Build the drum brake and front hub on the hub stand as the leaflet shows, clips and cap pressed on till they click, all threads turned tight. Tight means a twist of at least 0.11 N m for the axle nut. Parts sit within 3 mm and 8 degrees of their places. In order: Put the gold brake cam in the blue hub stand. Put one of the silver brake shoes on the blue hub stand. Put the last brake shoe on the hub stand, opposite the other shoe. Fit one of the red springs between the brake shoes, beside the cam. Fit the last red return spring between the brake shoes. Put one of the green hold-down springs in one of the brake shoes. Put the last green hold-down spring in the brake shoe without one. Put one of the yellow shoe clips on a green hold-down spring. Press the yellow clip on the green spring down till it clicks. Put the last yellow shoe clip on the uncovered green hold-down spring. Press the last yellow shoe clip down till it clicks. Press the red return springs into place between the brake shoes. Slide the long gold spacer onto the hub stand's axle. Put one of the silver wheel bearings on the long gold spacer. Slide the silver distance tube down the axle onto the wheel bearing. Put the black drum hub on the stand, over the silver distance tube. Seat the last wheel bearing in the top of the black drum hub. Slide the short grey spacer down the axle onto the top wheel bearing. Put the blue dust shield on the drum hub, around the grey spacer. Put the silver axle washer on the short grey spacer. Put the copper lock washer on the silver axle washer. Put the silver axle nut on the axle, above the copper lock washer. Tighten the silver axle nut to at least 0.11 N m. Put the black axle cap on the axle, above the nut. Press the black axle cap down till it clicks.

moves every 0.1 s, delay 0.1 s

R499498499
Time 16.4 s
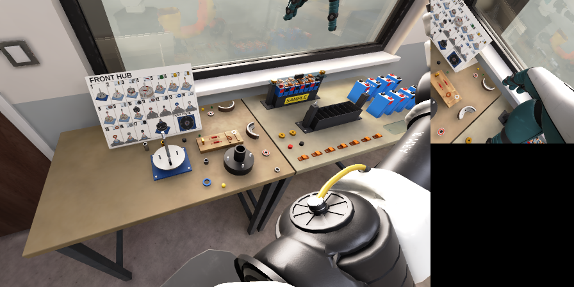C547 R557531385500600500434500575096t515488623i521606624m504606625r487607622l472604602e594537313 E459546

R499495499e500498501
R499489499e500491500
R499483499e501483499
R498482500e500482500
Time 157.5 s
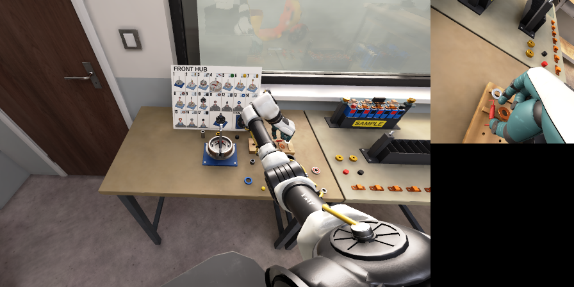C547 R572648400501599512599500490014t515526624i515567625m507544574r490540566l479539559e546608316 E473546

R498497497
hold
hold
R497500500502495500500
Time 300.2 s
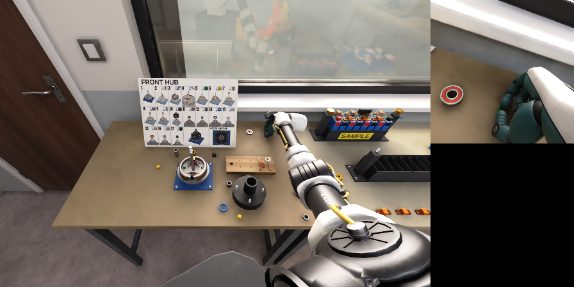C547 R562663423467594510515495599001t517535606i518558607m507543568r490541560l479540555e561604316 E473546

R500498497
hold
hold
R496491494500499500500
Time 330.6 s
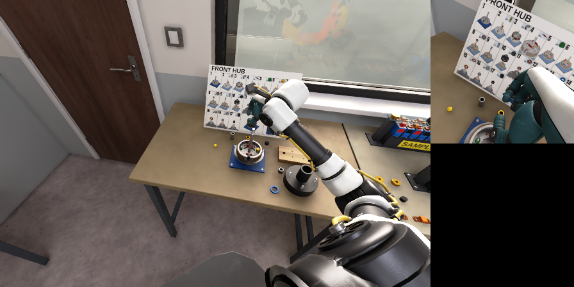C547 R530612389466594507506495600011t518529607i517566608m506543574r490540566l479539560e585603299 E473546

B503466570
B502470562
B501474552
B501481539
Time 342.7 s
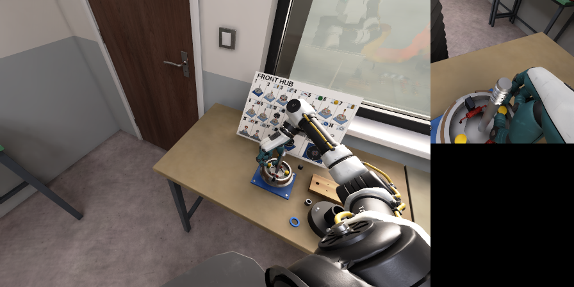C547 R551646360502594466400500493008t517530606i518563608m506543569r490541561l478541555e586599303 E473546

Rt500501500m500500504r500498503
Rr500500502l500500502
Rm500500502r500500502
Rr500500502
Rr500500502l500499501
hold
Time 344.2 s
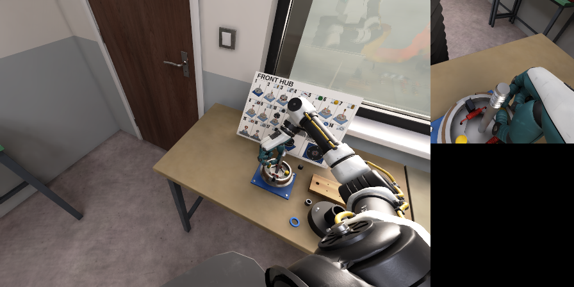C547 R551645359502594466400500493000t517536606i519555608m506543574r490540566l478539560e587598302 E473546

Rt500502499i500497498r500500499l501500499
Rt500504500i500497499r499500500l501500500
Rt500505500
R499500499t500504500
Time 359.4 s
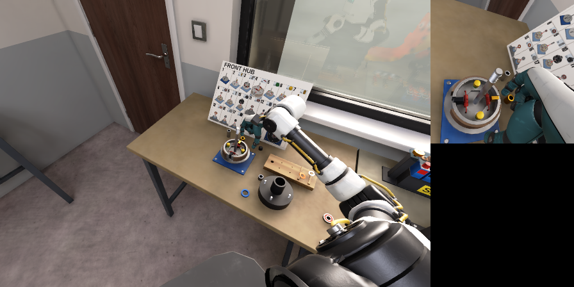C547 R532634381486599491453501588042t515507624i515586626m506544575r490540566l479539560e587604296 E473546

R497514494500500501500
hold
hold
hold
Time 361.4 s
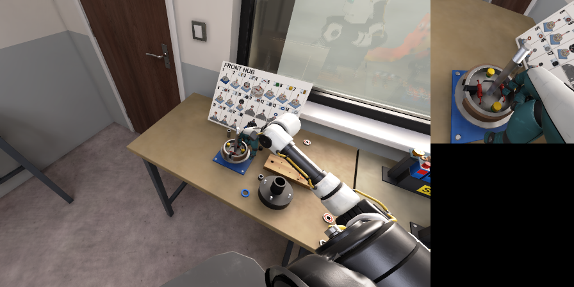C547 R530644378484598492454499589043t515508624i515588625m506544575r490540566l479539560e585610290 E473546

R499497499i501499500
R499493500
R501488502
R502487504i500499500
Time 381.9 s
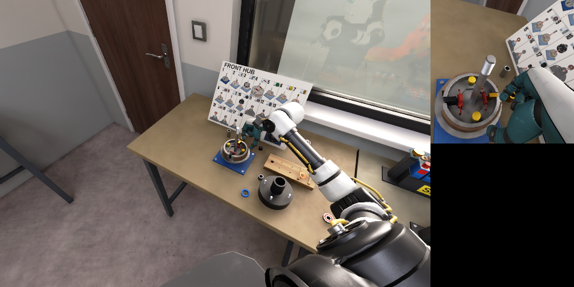C547 R535640391477597489459501591025t515518625i515572625m506544575r490540566l479539560e579608301 E473546

R504519544498504506500t500502500i500496500
R500519534499502504500t500500499i500499500
R498515522500501503500t501507498i501492498m500500498r500500499l500500499
R498508510t500501500i499500500m500499500r500500501l501500500
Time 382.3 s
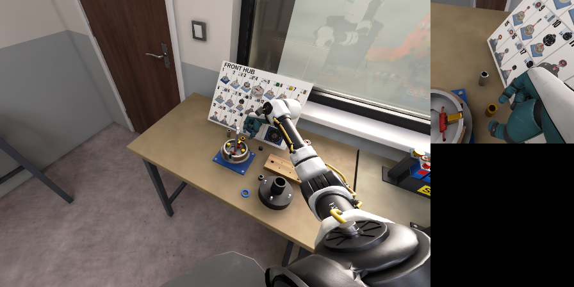C547 R536647406469594487463501593019t515523624i515569625m506544575r490540566l479539560e566607310 E473546

R499501502501500500500t501508499i501492499m500500499r500500499l500500499
Rt501516496i502485496m500500497r500500497l500500497
Rt500498501i500502501m500500501r500501500l500500501
Rt499493502m500500502r500500502
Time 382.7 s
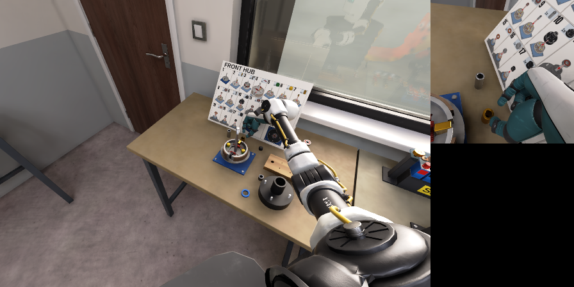C547 R535649409468594487463500593004t516533623i517560623m506544573r490540565l479539558e563606313 E473546

Rr500500502l500500502
R497501497
R493505495i499501500
R492507494
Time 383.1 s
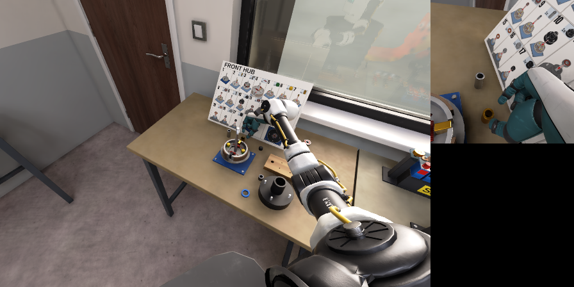C547 R535650409468594487463500593015t515526625i516568626m506544575r490540566l478539560e563606312 E473546

R494507495
R496507497
R498507498
R500505499
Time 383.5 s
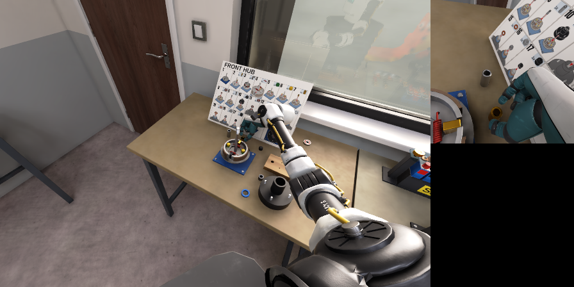C547 R533654407468594487463500593015t515526625i515568626m507544575r490540566l478539560e561608311 E473546

hold
hold
hold
Rt500506500i500494500
R499498498
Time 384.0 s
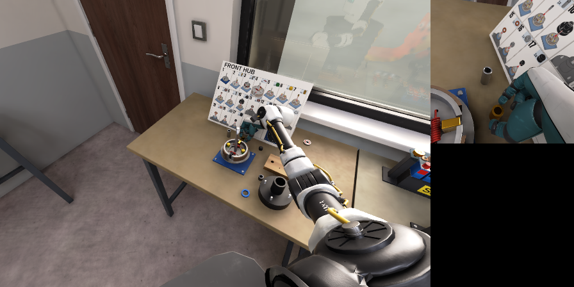C547 R533655408468594487463500593015t515526625i515568626m507544575r490540566l478539560e561608311 E473546

Rt500506500i501494500
Rt500505500i501494500
Rt500503499i500496499m500500499
Rt500504498i500495498m500500497r500500498l501500498
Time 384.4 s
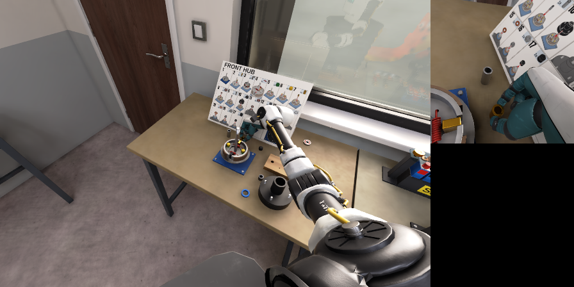C547 R533655407468594487463500593007t515531625i515563626m507544575r490540566l478539560e561609311 E473546

Rr500500497
Rt501505499m500500497r500500497l501500497
Rm500500497r500500497
hold
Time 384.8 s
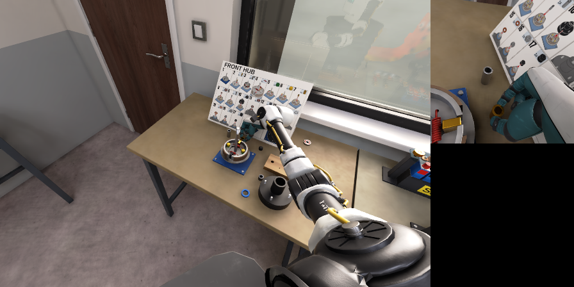C547 R533656407468594487463500593007t515531624i515562625m507544572r490540563l479539557e561609311 E473546

Rm500500498r500501498l500501499
hold
hold
R500497498
hold
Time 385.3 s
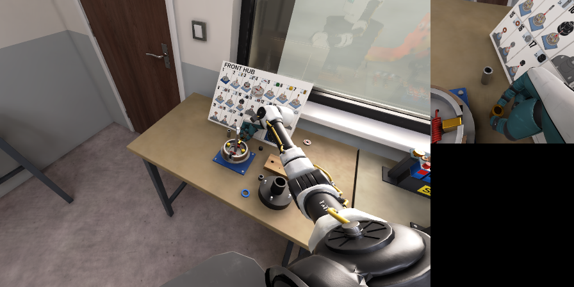C547 R533655407468594487463500593007t515531625i515562625m507544569r491541561l479540555e561609311 E473546

hold
hold
R499487497
R498475494500501500500
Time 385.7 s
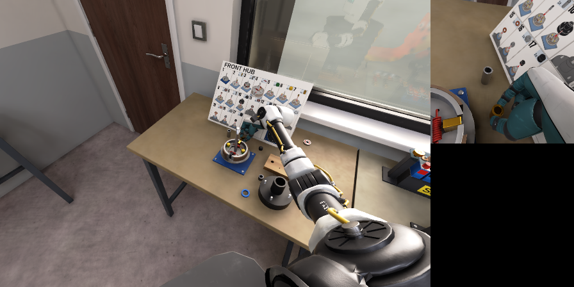C547 R533654407468594487463500593007t515531625i515562625m507544569r491541561l479540556e562609311 E473546

R496462489500502500500
R493454484500503500500
R491449481500503500500
R490448479499503500500
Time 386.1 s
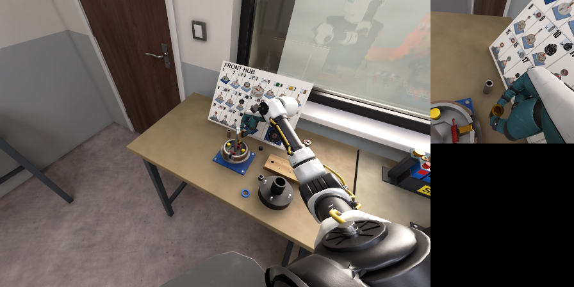C547 R531639403468594489467500594007t515531625i515562625m507544569r491541561l479540556e567608308 E473546

R490449478499503500500
R489448477500504500500
R488451474500504500500
R487456472500504501500
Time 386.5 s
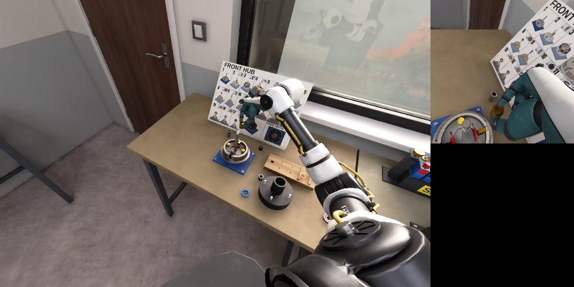C547 R526616392468594491473500596007t515531625i515562625m507544569r491541561l479540556e578604305 E473546

R487471473499504501500
R488487477499504500500
R492496486
hold
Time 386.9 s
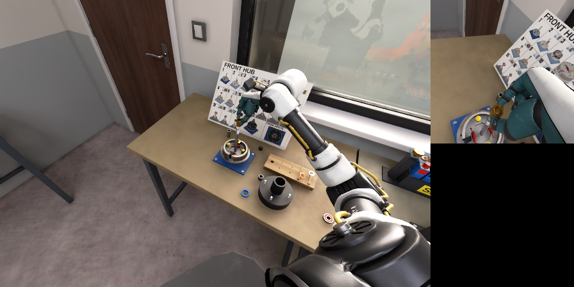C547 R522609384467594492478500598007t515531625i515562625m507544569r491541561l479540556e582602304 E473546

hold
hold
hold
hold
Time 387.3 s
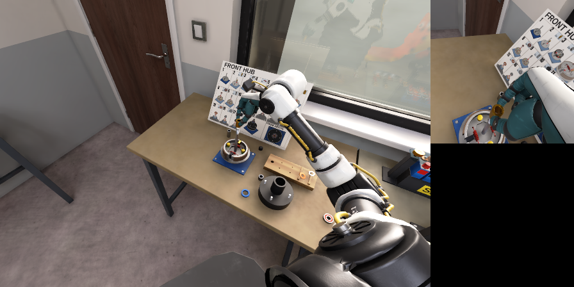C547 R522609384467594492478500597007t515531625i515562625m507544569r491541561l479540556e582602303 E473546

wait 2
R499503499499500501500
R499506499
R499507499
R499505499
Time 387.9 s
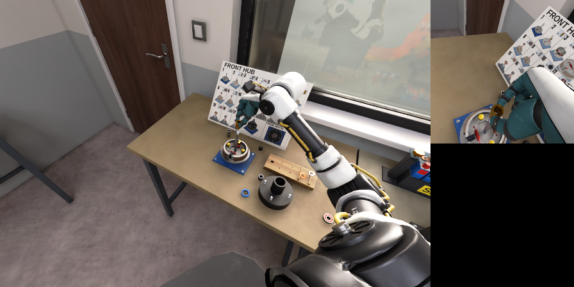C547 R522611384466594491478501597007t515531625i515562625m507544569r491541561l479540556e582603303 E473546

R499502499
hold
hold
R499510499
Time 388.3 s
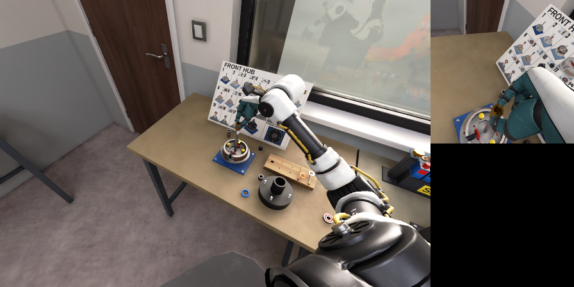C547 R522612384466594491478501597007t515531625i515562625m507544569r491541561l479540556e582603302 E473546

R499522499
R499531499
R499533499
R499534498
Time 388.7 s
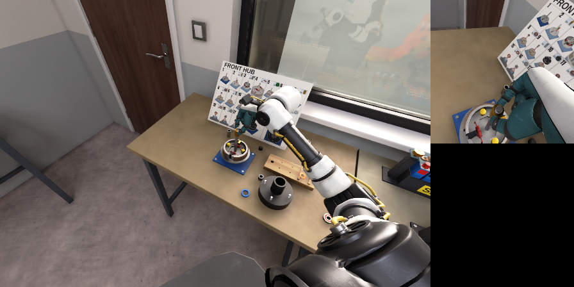C547 R522624384466594491478501597007t515531625i515562625m507544569r491541561l479540556e580609298 E473546

R499535499
R499534499
R499531499
R499523499
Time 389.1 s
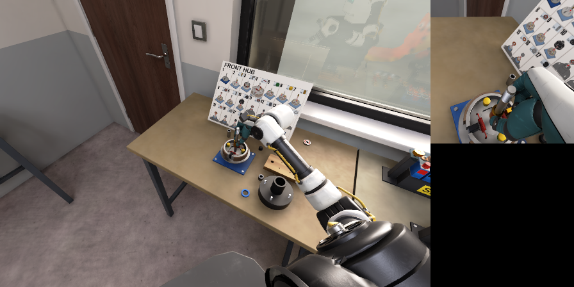C547 R522637383466594491477501597007t515531625i515562625m507544569r491541561l479540556e577614294 E473546

R499515499
R499506499
hold
hold
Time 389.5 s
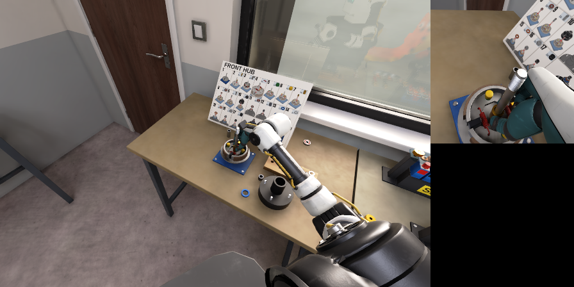C547 R522643383466594491478501597007t515531625i515562625m507544569r491541561l479540556e574617291 E473546

hold
Rt500502499i500498499
Rt500499500i500499500
Rt500498500i500502500
Rt500496500i500504500
Rt500496500i500505500
Rm500500501r500500501l500500501
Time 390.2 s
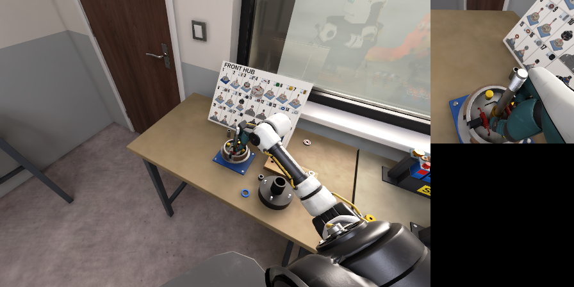C547 R522643383466594491478501597012t515528625i515565625m507544569r491541561l479540556e574617291 E473546

Rm500500502r500500502l500500502
hold
Rm500500502r500500502l500500502
Rm499500502r499500502
Rm499500502
Rm500500502r500500502l500499501
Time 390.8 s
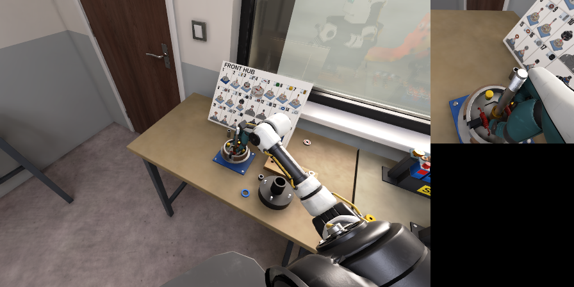C547 R522643383466594491478501597015t515525625i515568626m506544572r490541564l478540558e574617291 E473546

Rm500500502
R503494500
R508487501
R515483502500503500500t500493500i500507500
R523484503500509500500
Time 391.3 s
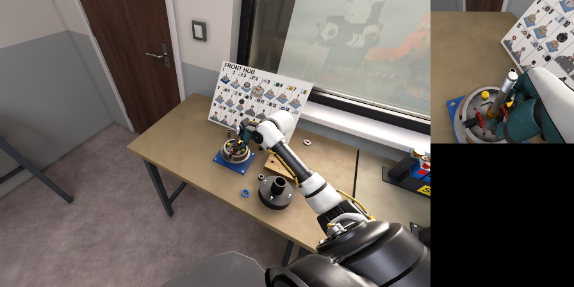C547 R524640384466594491478501598016t515525625i515568626m506544574r490541566l478539559e577615292 E473546

R534487503500516500500
R544492502500523500500
R549496501501527499500
R548500499501528499500
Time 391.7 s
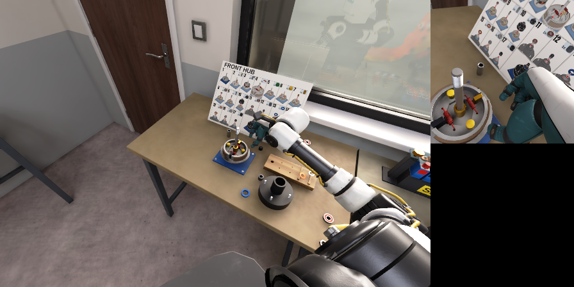C547 R540636386465594500504501600026t515519625i515575626m506544574r490541566l478539559e592603290 E473546

R547504498501529499500
R546508498501529499500
R546511499500529499500
R547514501500529499500
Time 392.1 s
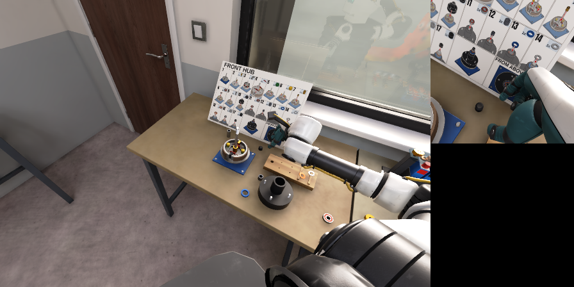C547 R560639386470594515544499590026t515519625i515575626m506544574r490541566l478539559e605587287 E473546

R549516505500528498500
R549517508500526498500
R549517512500525498500
R548515517500523498500
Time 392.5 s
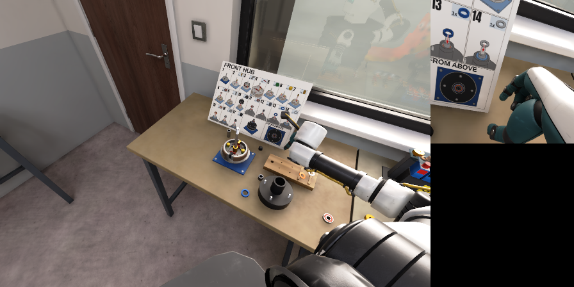C547 R582646389480595525575498566026t515519625i515575626m506544574r490541566l478539559e604591285 E473546

R546513521500520498500
R544510525500517499500
R538507524500514499500
R528504520500510499500
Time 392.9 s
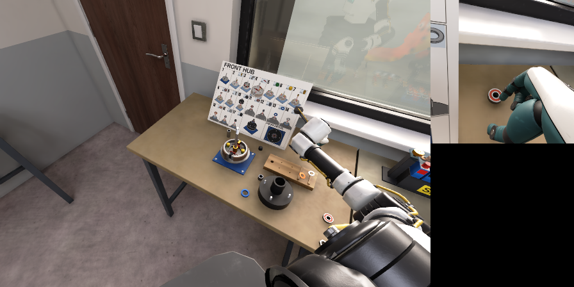C547 R602652398489595529590497543026t515519625i515575626m506544574r490541566l478539559e592602290 E473546

R517502513500506499500
hold
hold
hold
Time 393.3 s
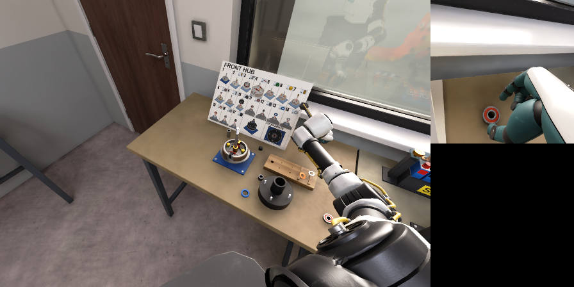C547 R609653403492595530593497536026t515519625i515575626m506544574r490541566l478539559e585605297 E473546

hold
R499506502
R498513504
R497514503
